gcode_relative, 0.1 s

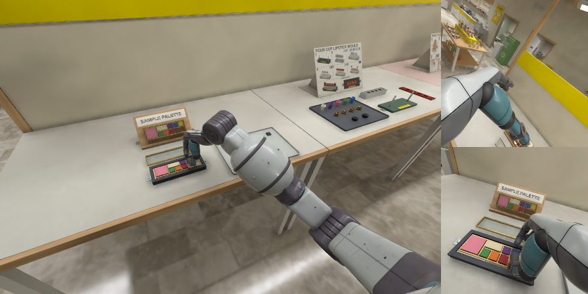R 775 -129 30, 1 33 -95, 100 -2 0, 9, tips 24 36 134, 27 76 136, 9 56 80. L 621 100 580, 76 -48 -44, -53 -85 0, 119, tips 21 14 152, 30 -130 154, 6 -130 154. Head -23 40. Camera 210 -33 564, 70 -30 -65, -39 -92 0

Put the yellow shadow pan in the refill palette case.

T1 G91 G1 X-2.7 Y-10.7 Z10.1 A0.1 B-1.2 C-1.5 S18.0
T1 M100 (thumb) 0.0 0.1 -1.0
T1 M100 (index) -0.2 1.5 0.0
T1 M100 (middle) 0.0 -0.4 1.2
